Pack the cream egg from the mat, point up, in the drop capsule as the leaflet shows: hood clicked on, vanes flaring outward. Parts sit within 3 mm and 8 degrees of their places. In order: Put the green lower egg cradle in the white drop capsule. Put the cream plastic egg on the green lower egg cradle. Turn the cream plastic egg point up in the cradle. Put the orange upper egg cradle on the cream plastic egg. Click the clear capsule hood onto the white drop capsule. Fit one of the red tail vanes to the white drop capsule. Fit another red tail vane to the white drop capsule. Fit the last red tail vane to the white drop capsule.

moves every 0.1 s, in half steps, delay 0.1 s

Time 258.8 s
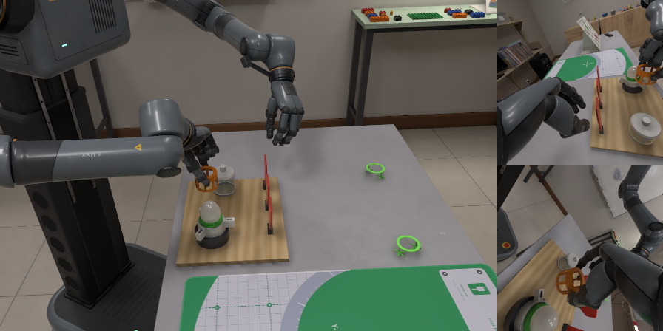C533 R473635442535593504502495600030t517513623i526575625m506544568r487541560e382577376 L513633476473594480452505587022t517473624i525434625m506434625r487459567e466585582

R510496437500518500500m500500501r500500501
R507512455500512500500m500500499r500500499
R505522476500506500500t501503500m500500499r500500499
R502520493i500497499
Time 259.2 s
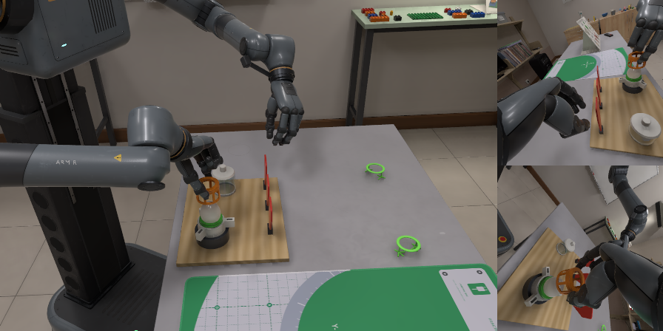C533 R475632425535594499517494598030t517514624i526576625m506544570r487541562e377574374 L513633476473594480452505587022t517473624i525434625m506434625r487459567e466585582

R500512500t501502500m500500501r500500501
R499504501m500500502r500500502
Rt500504500i499496500
Rt500508499i499494499m500500499r500500499
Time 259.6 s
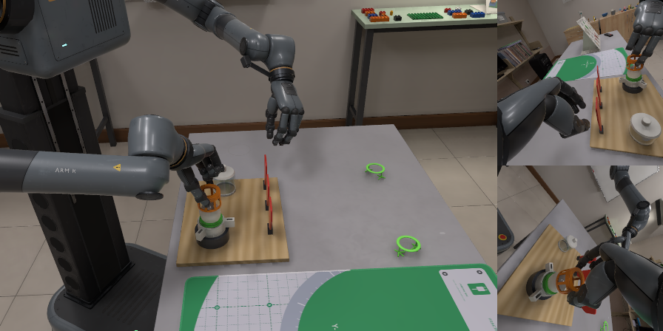C533 R476635424535594499518495598030t517513624i526575625m506544570r487541562e377575374 L513633476473594480452505587022t517473624i525434625m506434625r487459567e466585582

Ri499493499m500500497r500500497
Rt501507499
Rt501505500i499494500m500500498r500501498
Rt501504500i499495500
